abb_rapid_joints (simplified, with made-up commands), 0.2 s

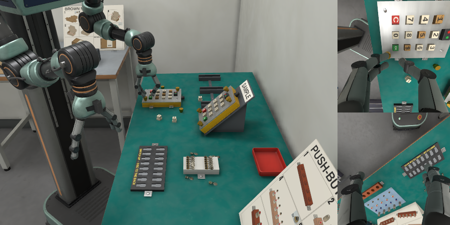R joints 14 -7 100 -7 -114 -91, 475 -204 202, 0 0 -100, 0 100 0, 126, tips 0 -75 146, 12 74 147, -12 74 147. L joints -30 5 118 5 -87 -147, 254 256 69, 0 0 -100, 86 51 0, 21, tips 0 19 145, 12 -19 146, -12 -18 147. Torso joints 889. Base. Camera 1030 -571 679, -53 66 -54, 80 61 -4
T_ROB_R: MoveAbsJ [13.6,-6.5,100.4,-6.9,-113.9,-91.3], v10, fine, tool0;
T_ROB_R: g_MoveTo 126.1;
T_ROB_R: Set_thumb [0.0,-74.9,145.6];
T_ROB_R: Set_index [11.5,73.6,146.7];
T_ROB_R: Set_middle [-11.5,73.6,146.7];
T_ROB_L: MoveAbsJ [-29.8,5.2,117.5,4.6,-87.3,-146.9], v10, fine, tool0;
T_ROB_L: g_MoveTo 20.7;
T_ROB_L: Set_thumb [0.0,19.4,145.4];
T_ROB_L: Set_index [11.5,-18.5,146.2];
T_ROB_L: Set_middle [-11.5,-18.3,146.9];
Set_torso [889.4];
Set_base [0.0,0.0,0.0];

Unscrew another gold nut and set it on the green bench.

T_ROB_R: MoveAbsJ [13.6,-6.5,100.3,-7.0,-113.9,-91.3], v10, fine, tool0;
T_ROB_L: MoveAbsJ [-31.7,3.9,118.1,3.0,-86.3,-161.9], v80, fine, tool0;
T_ROB_L: Set_thumb [0.0,19.5,145.4];
T_ROB_L: Set_index [11.5,-18.3,146.2];
T_ROB_L: Set_middle [-11.5,-18.2,146.9];
Set_base [-0.2,0.1,0.0];
